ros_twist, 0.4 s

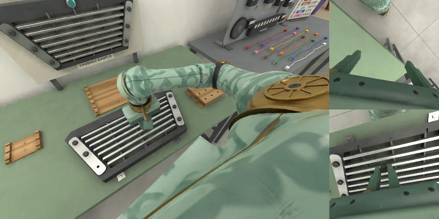R 352 -182 102, 0 -1 -100, 17 99 -1, 18. L 313 328 131, 1 0 -100, -33 94 0, 110. Base. Head -44 53. Camera 110 -51 545, 44 -42 -80, -69 -72 0

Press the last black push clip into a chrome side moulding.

right_twist: {linear: {x: 0.013, y: 0.233, z: 0.000}, angular: {x: 0.01, y: 0.01, z: 0.00}}
right_gripper: {position: 0.000}
left_twist: {linear: {x: 0.000, y: 0.000, z: 0.000}, angular: {x: 0.00, y: 0.00, z: 0.00}}
left_gripper: {position: 0.110}
cmd_vel: {linear: {x: 0.000, y: 0.000}, angular: {z: 0.000}}
head: {pan: 0.00, tilt: 0.00}
